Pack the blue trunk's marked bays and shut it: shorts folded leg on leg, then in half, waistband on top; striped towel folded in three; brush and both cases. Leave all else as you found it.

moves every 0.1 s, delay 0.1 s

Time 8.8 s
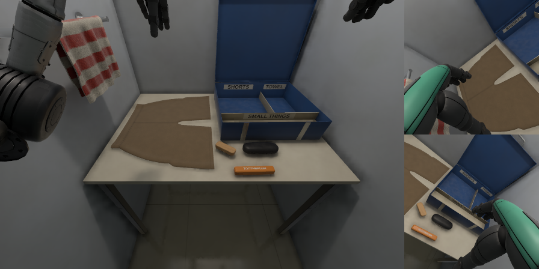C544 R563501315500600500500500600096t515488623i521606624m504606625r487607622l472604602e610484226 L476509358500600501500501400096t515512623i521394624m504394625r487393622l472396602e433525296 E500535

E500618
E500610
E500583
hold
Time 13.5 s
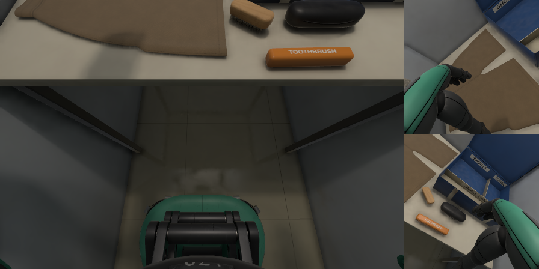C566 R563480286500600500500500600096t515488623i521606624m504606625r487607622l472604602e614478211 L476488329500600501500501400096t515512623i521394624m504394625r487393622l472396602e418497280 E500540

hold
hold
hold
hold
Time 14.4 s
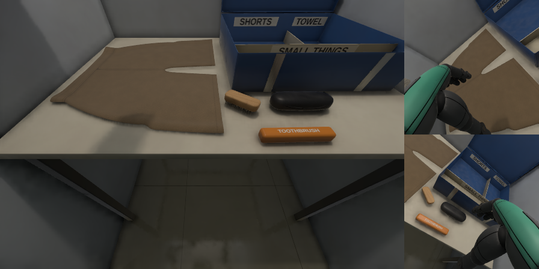C549 R564486281500600500500500600096t515488623i521605624m504606625r487606622l472604602e614484206 L476493324499600501500501400096t515512623i521395624m504394625r487393622l472396602e418503274 E500522

R522529507t500511501i500488501m500488500r500488500l500491504 L490518519500500502500t500489501i500512501m500512500r500512500l500509504e487500494
R522528508t500513500i500488500m500488500r500488500l501491504 L490518519500500502500t500488500i500512500m500512500r500512500l501509504e488500494
R521527507i500494500m500493500r500494500 L489517518500500502500t500492500i500506500m500507500r500506500e490500495
R520527506t500509500i500496500m500498500r500494500l500495502 L489517518500500502500t500491500i500504500m500502500r500506500l500505502e490499494
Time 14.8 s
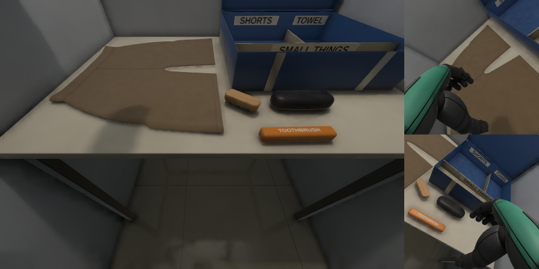C549 R573497284500600500500500600073t515503624i521590626m504592625r488592622l472594607e620494207 L471500331496600500500500400073t515497624i521410626m504408625r488409622l472406607e413502272 E500522

R521527507t500502500i500499500m500498500r500498500l500495501 L490517518500500502500t500498500i500501500m500502500r500502500l500505501
R521527507t500504500i500499500m500499500r500496500 L490517518500500502500t500496500i500501500r500504500
R522528507t501515499i500493500m500495500l500499500 L490519519500500502500t500484499i500508500m500505500l500501500
R521528507t500501500i500499500m500498500 L489518519500500502500t500499500i500501500m500502500
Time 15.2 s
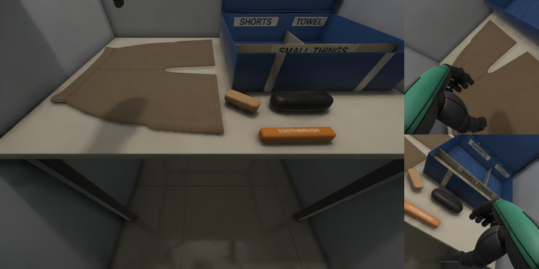C549 R581509287500600500500500600064t515509624i521588626m504589625r488587622l473588609e626509211 L467508339493600500500500400065t515491624i521412626m504411625r488413622l473412609e410504271 E500522

R521527507t500502500i500498500m500497500 L489517519500500502500t500498500i500503500m500503500
R521527507t499492500i500501500 L490517518500500502500t500508500i500498500m500501500
R522526507 L490518518500500503500
R521527507t500496500e495541508 L490518518i500499500
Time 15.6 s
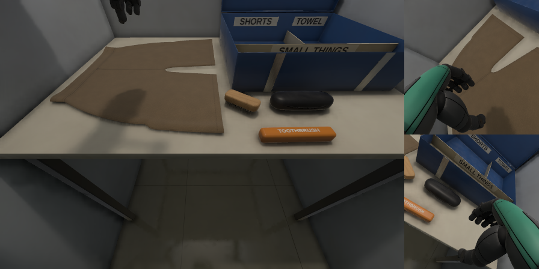C549 R590521290499600500500500600060t515511624i521585626m504586625r488586622l472588609e628530219 L462515347490599500500499400060t515489624i521415626m504414625r488414622l472412609e410507272 E500522

R521528507e495533499 L490517518501500502500
R518525508e497522492 L489517518501500502500
R504512515e502496493 L490516517501500502500
R488499522e506468496 L491514515501500502500
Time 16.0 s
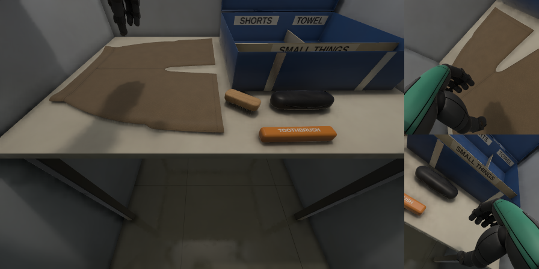C549 R598531293499600499500501600062t515508624i521585626m504586625r488586622l472588609e626544219 L458522355487599500500500400062t515492624i521414626m504414625r488414622l472412609e410510273 E500522

R479492526500501499500e507450496 L491514514501500502500
R478492527501502500500 L492514515501501502500
R479492527e498434491 L492514515501501502500
R478492527e491433497 L492515515501501502500
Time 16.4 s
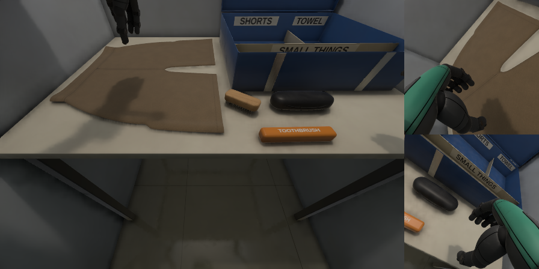C549 R590529304501600499501501600062t515508624i521585626m504586625r488586622l472588609e628526217 L454528361484599501499501400063t515492624i521414626m504414625r488414622l472412609e411513274 E500522

R477492527500501501500e485439505 L491515514502500502500
R477491527501502501500 L491514514502500502500
R478492528 L491515515501501502500
R478491528 L492513515501501502500
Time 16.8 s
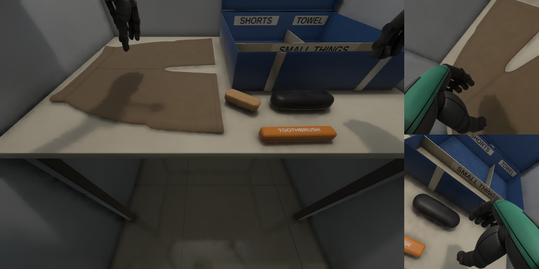C549 R582525315501600499503501600062t515508624i521585626m504586625r488586622l472588609e623500218 L451535367481598503498502400063t515492624i521414626m504414625r488414622l472412609e412515275 E500522

R478491527501501501500 L492514515502500502500
R477491527501502500500 L492514515502500502500
R477491528 L492514515501501502500
R477492527 L491514515501501502500
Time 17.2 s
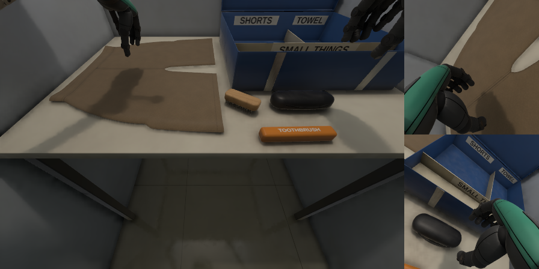C549 R572522327501600499505500600062t515508624i521585626m504586625r488586622l472588609e613486227 L447541374478597504497504400063t515492624i521414626m504414625r488414622l472412609e414518277 E500522

R478492527500501501500 L491514514502500502500
R480493525 L493513513501500502500
R487495516 L495508508
L498502503
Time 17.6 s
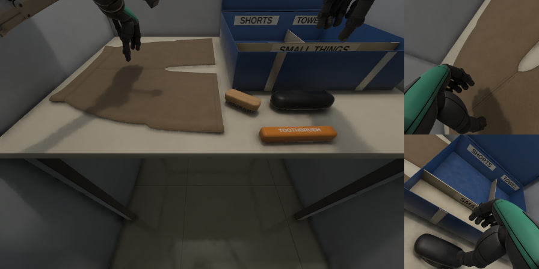C549 R564519338500600499506501600062t515508624i521585626m504586625r488586622l472588609e603479237 L444546380475597505496505400063t515492624i521414626m504414625r488414622l472412609e417520278 E500522

L500499500501500500500
L501498499
hold
hold
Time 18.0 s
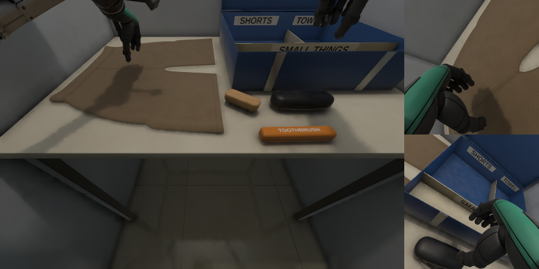C549 R563519338500600499506501600062t515508624i521585626m504586625r488586622l472588609e602478239 L443546380475597506496505400063t515492624i521414626m504414625r488414622l472412609e417520278 E500522

R502499499501501500500
R508497498501502500500
R517493495501503499500
R526490493501504499500
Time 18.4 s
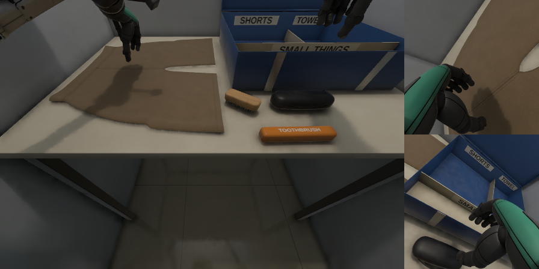C549 R566519338500600500508500600062t515508624i521585626m504586625r488586622l472588609e602478238 L443546380475597506496505400063t515492624i521414626m504414625r488414622l472412609e417520278 E500522

R534488490502506498500
R541487487502508498500e513503478
R546486483502509499500e514505474
R550487479502509500500e517509472
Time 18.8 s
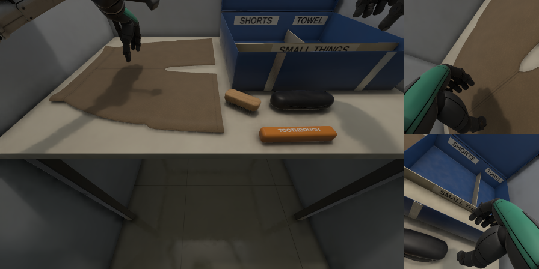C549 R581514334502600503517497598062t515508624i521585626m504586625r488586622l472588609e607480231 L443547380475597506496505400063t515492624i521414626m504414625r488414622l472412609e417520278 E500522

R552492475502509500500e519514471
R553495473501509501500e519518471 L500499500
R550499471500509502500e518523473
R546504471500508503500e518527475
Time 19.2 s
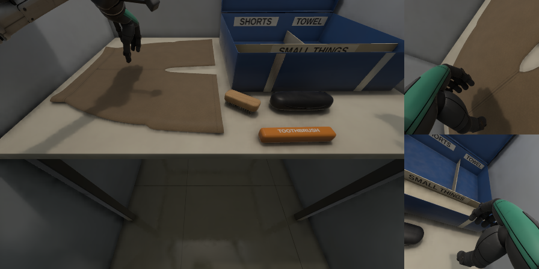C549 R602511323501600506530494595062t515508624i521585626m504586625r488586622l472588609e615486219 L443547380475597506496505400063t515492624i521414626m504414625r488414622l472412609e417520278 E500522

R540509473500506503500e518530478
R533514475499504504500e517534483
R524519479498503504500
R515521485497501504500
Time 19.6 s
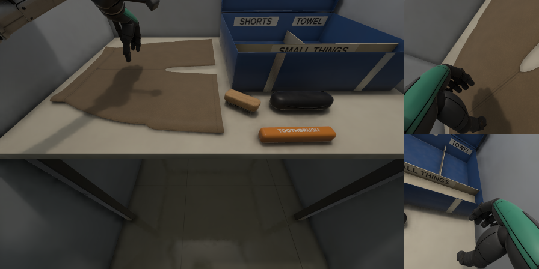C549 R617516313495600506538497593062t515508624i521585626m504586625r488586622l472588609e623499210 L443547380475597506496505400063t515492624i521414626m504414625r488414622l472412609e417520279 E500522

R505521490497498504500e510535501
R497519494498496504500e509537508
R490517500498494502500e507535513
R483514504498493501500e504528518
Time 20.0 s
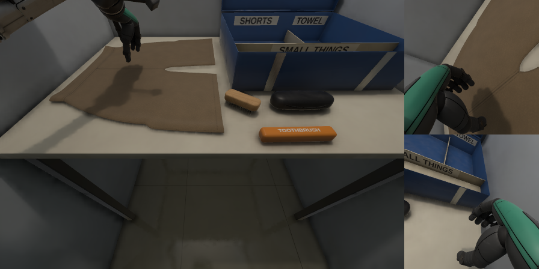C549 R618524309489599503535501594062t515508624i521585626m504586625r488586622l472588609e627514210 L443547380475597506496505400063t515492624i521414626m504414625r488414622l472412609e417520278 E500522

R478510506498492500500
R475506508499491499500e501522524
R473501509500491497500e499516524
R473498508500491496500e498509523
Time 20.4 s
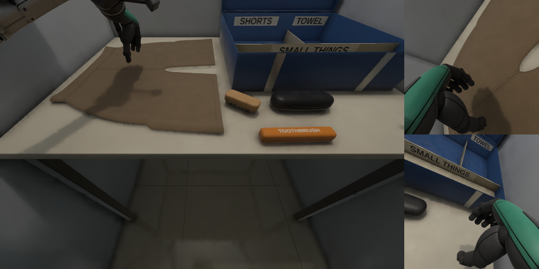C549 R609528312490599500523503597062t515508624i521585626m504586625r488586622l472588609e628525218 L443547381475597506496505400063t515492624i521414626m504414625r488414622l472412609e417521278 E500522

R474496507500492496500e496506523
R476495507500493496500e496504521
R479493506501494496500e496502517
R483493504501495496500e496499515
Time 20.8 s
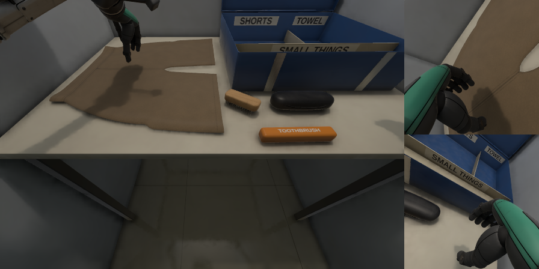C549 R599526315496600499512502599062t515508624i521585626m504586625r488586622l472588609e626527228 L443547380475597506496505400063t515492624i521414626m504414625r488414622l472412609e417520278 E500522

R486494502501496497500
R490496501501497498500
R495498501
hold
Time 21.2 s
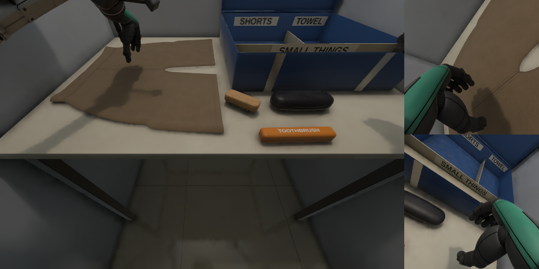C549 R594524316500600500507500600062t515508624i521585626m504586625r488586622l472588609e625527233 L443547380475597506496505400063t515492624i521414626m504414625r488414622l472412609e417520278 E500522

hold
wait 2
R490500509
R480500519
R474500525
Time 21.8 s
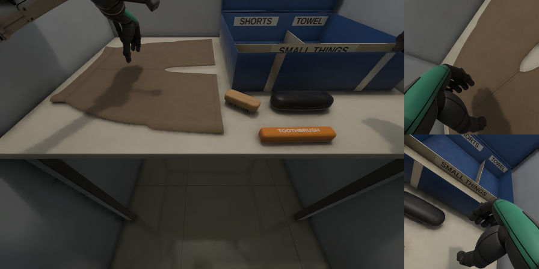C549 R593524318500600500507500600062t515508624i521585626m504586625r488586622l472588609e624528235 L443547380475597506496505400063t515492624i521414626m504414625r488414622l472412609e417520279 E500522

R475500524
R475500523
R476500523
R476499524
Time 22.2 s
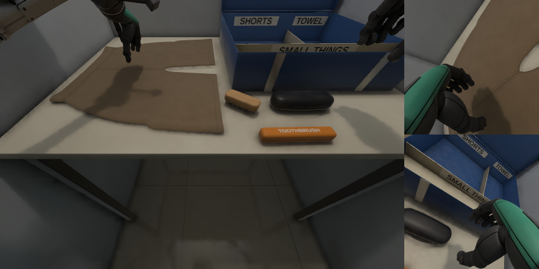C549 R582525328500600500507500600062t515508624i521585626m504586625r488586622l472588609e618529249 L443547380475597506496505400063t515492624i521414626m504414625r488414622l472412609e417520278 E500522

R475500524500499500500
R475500523
R475500523
R476500523
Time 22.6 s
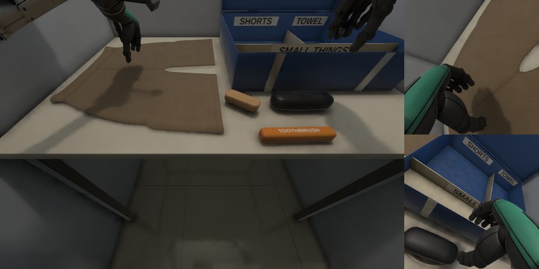C549 R572525338500600499506501600062t515508624i521585626m504586625r488586622l472588609e610528260 L443547380475597506496505400063t515492624i521414626m504414625r488414622l472412609e417520278 E500522

R476500524
R476500524
R475500523
R475499523
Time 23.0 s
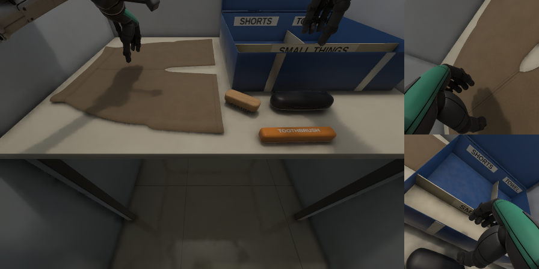C549 R562525348500600499506501600062t515508624i521585626m504586625r488586622l472588609e601526268 L443547380475597506496505400063t515492624i521414626m504414625r488414622l472412609e417520278 E500522

R475500523
R476500524
R476500524
R476499523
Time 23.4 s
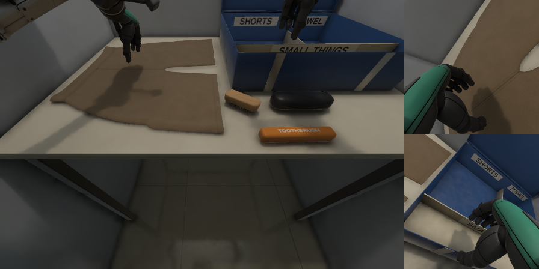C549 R551525358500600499506501600062t515508624i521585626m504586625r488586622l472588609e590523275 L443547380475597506496505400063t515492624i521414626m504414625r488414622l472412609e417520278 E500522

R475500523
R475500523
R476500524
R476499524
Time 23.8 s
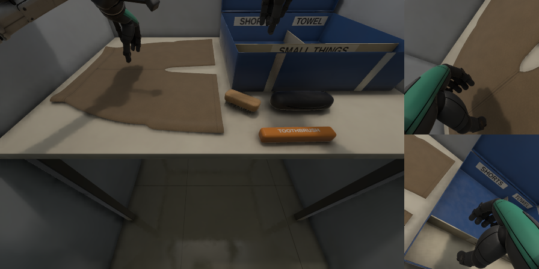C549 R541526368500600499506501600062t515508624i521585626m504586625r488586622l472588609e577519280 L443547380475597506496505400063t515492624i521414626m504414625r488414622l472412609e417520278 E500522

R477499522
R485500514
hold
hold
